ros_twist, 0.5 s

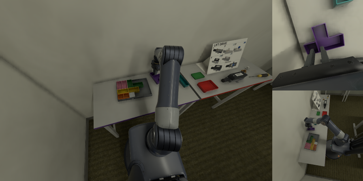R 649 -131 69, 0 -1 -100, -96 -29 0, 21. Base. Camera 13 144 712, 57 -8 -82, -13 -99 0

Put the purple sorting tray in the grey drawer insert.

twist: {linear: {x: 0.000, y: 0.000, z: -0.039}, angular: {x: 0.00, y: 0.00, z: 0.02}}
gripper: {position: 0.021}
cmd_vel: {linear: {x: 0.000, y: 0.000}, angular: {z: 0.000}}
